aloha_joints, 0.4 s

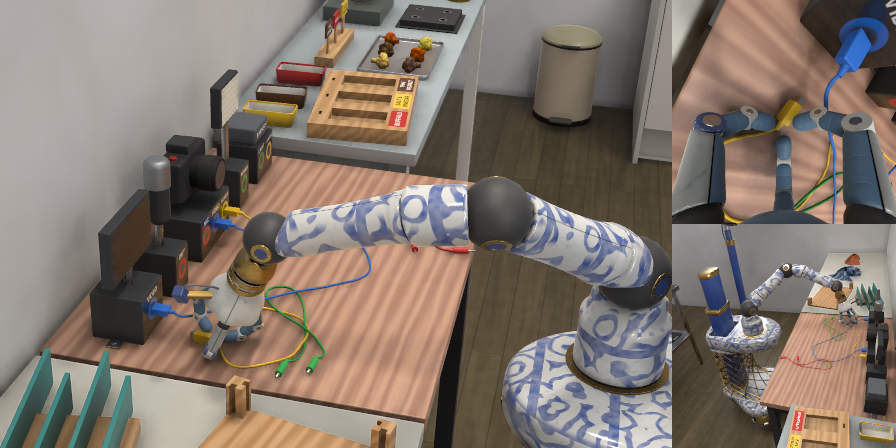R joints -52 56 -54 79 33 44 86, 677 151 6, 41 -20 -89, 2 -97 23, 22, tips 0 -19 133, 16 10 133, -17 10 133. Torso joints 409. Base. Camera 176 1529 989, 20 -86 -47, -97 -24 3
[-0.910, 0.971, -0.950, 1.373, 0.582, 0.761, 1.509, 0.16, 0.000, -0.019, 0.133, 0.016, 0.010, 0.133, -0.017, 0.010, 0.133, 0.409, 0.000, 0.000, 0.000]

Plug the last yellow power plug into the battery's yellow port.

[-0.885, 0.919, -0.879, 1.434, 0.590, 0.658, 1.349, 0.16, 0.000, -0.019, 0.133, 0.016, 0.009, 0.132, -0.017, 0.010, 0.133, 0.409, 0.000, 0.000, 0.000]
